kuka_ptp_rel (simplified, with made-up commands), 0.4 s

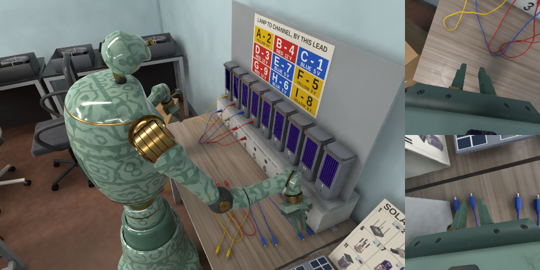R joints 30 23 1 66 27 -111 126, 464 -523 41, -9 -49 -87, -99 17 0, 24. L joints -1 11 3 137 64 -138 59, 365 275 156, 38 -1 -93, -1 -100 1, 28. Torso joints 363. Base. Camera -108 -829 981, 38 68 -63, 85 -53 -6

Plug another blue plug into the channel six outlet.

R: PTP_REL {A1 1.07, A2 0.50, A3 -1.92, A4 -4.93, A5 -1.47, A6 5.23, A7 -0.87}
